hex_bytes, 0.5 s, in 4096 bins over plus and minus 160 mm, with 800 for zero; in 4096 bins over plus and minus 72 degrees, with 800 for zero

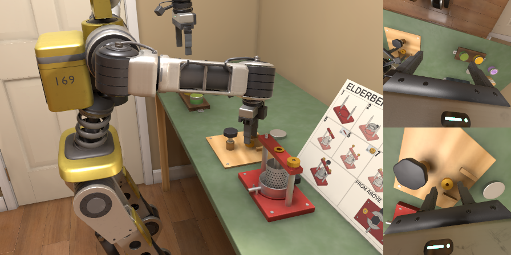R 179 571 1017, 0 100 0, 50 0 87, 49. L -37 323 1229, 0 100 0, -28 0 96, 110. Base. Camera 1417, -1 46 89, 100 3 0

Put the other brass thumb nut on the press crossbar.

81E8098F58008008008DD800800800800800800000800800800
